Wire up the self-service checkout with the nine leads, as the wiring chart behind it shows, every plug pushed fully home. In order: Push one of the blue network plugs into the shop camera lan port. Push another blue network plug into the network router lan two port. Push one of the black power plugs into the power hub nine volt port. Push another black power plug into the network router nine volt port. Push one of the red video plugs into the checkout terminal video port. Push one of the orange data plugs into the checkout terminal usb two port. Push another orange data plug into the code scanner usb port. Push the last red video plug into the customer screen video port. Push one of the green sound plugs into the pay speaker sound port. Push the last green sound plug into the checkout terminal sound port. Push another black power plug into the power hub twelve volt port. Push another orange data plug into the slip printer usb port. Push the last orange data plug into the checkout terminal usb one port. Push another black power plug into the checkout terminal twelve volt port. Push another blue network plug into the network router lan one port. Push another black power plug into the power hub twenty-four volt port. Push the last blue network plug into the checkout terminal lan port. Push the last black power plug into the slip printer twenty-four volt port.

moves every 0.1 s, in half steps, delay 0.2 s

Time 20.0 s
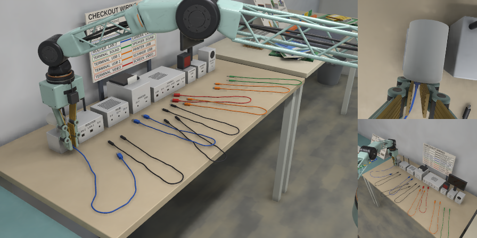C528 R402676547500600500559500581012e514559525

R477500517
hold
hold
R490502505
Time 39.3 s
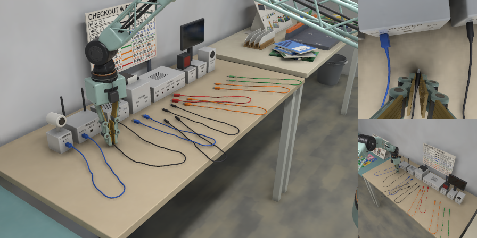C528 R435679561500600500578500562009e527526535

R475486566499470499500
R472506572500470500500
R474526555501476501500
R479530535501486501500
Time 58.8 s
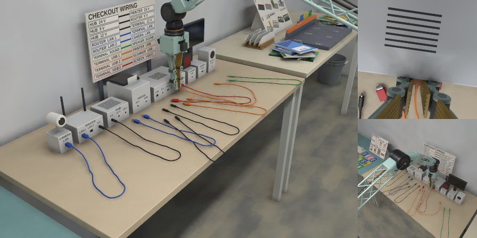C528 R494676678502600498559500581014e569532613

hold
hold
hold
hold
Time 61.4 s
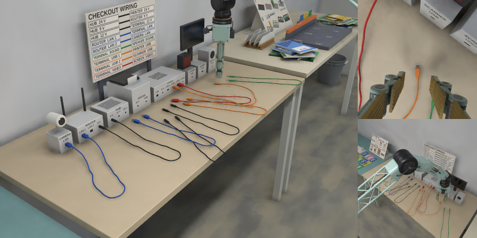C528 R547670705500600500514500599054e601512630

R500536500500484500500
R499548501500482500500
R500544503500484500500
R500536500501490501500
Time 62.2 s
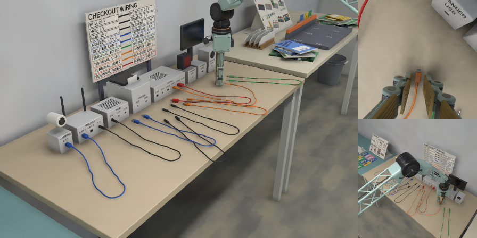C528 R547682705500600500500500600026e599520633

R500498500500500500474
hold
hold
hold
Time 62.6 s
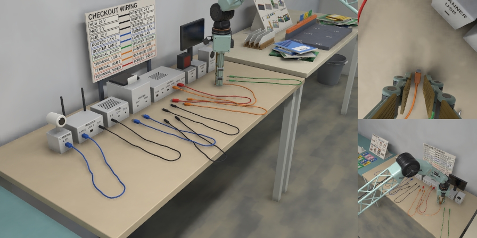C528 R547682705500600500500500600025e599520633

hold
hold
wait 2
R492480500500504500500
R483458501500510500500
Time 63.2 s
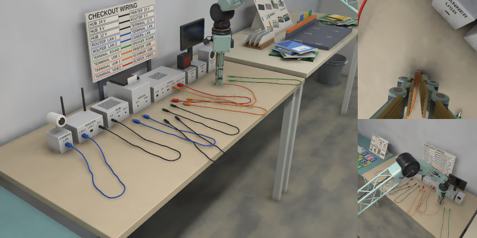C528 R547682705500600500500500600010e599520633

R472450501500520500500
R463460502500530500500
R456474501499534499500
R449484502500536500500
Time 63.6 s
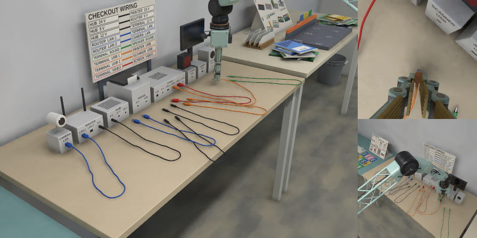C528 R544675705500600501508499600010e598517630

R445494504500536500500
R445500504501534501500
R445508504501534501500
R446514505501532501500
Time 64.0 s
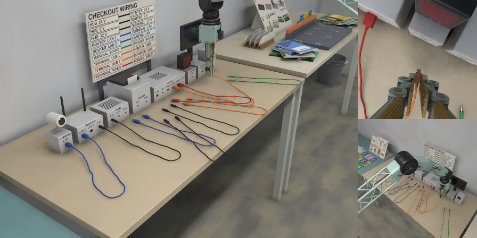C528 R533671706501600500534500594010e593521629

R458520510501526501500
R471526511503518503500
R486520506
hold
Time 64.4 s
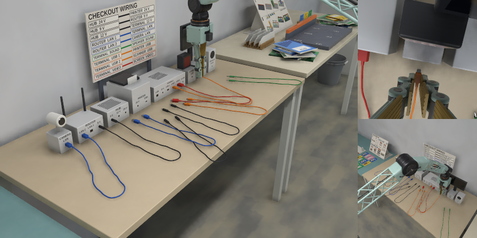C528 R522673707502600500556499583010e587530629

R500496500500500503500
hold
hold
hold
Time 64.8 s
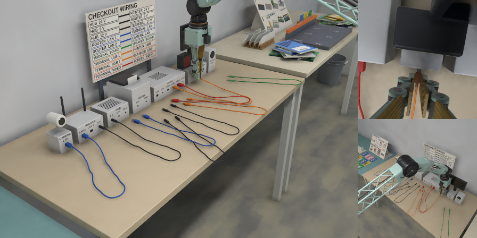C528 R520676708500600501559499581010e586532629

hold
R496500504
R490500508
R489500506
R490502505
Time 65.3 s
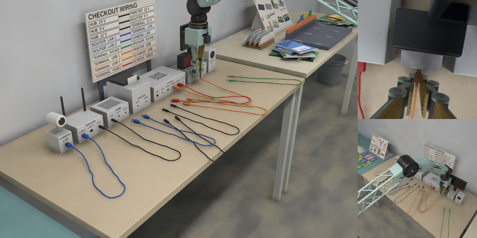C528 R520676708500600500559500581010e586533630

R488500508
R485500511
R481500515
R477500517
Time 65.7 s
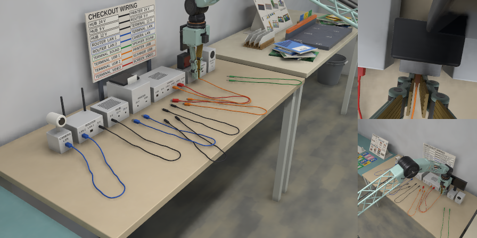C528 R518676710501600500559500581010e585536630

hold
hold
R492500506
R500500500504500504510
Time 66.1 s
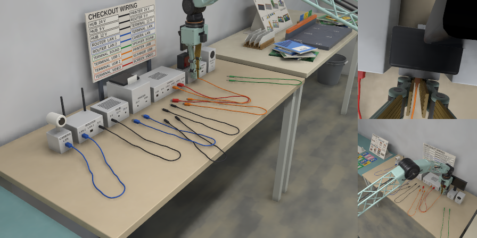C528 R517676710502600498559500581010e584540631

R501500499503500503509
R501500499
hold
hold
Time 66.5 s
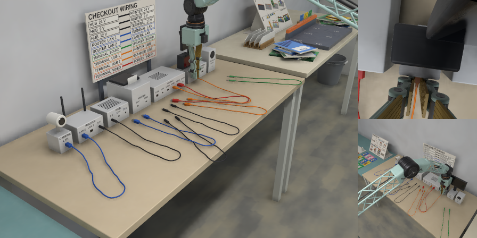C528 R517676710501600500559499581011e585536630

hold
R501478493500498500534
R499458480500496500500
R486462453500488500500
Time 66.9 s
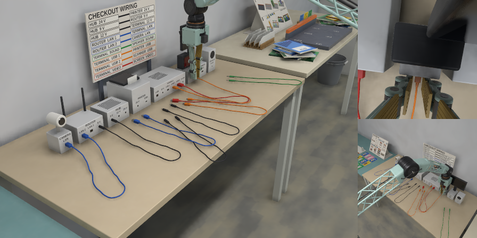C528 R518676710501600500559499581020e585536630

R470484426500480500500
R463498413499476499500
R462498411499474499500
R462504411499476499500
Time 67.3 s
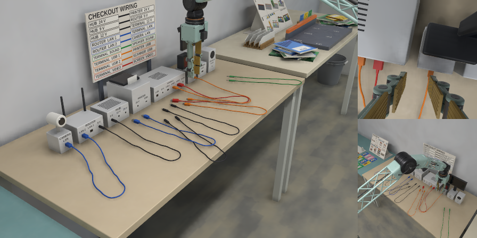C528 R515670701500600501551500586054e584526624

R462504411499476499500
R462500411499474499500
R462502411497476500500
R460502413497476500500
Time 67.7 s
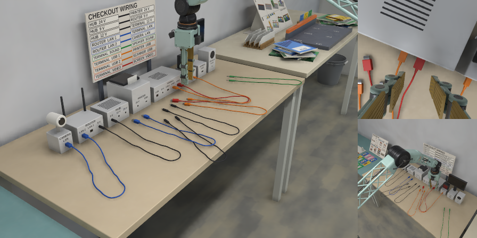C528 R506670681500600501534499594054e577519613

R465500417497476500500
R468502431497480500500
R478500447497486500500
R489500474
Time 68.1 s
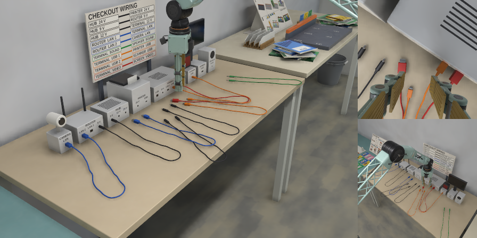C528 R498670662500600501516499599054e571514603

R497502492497498500500
hold
hold
R501516501500502500480
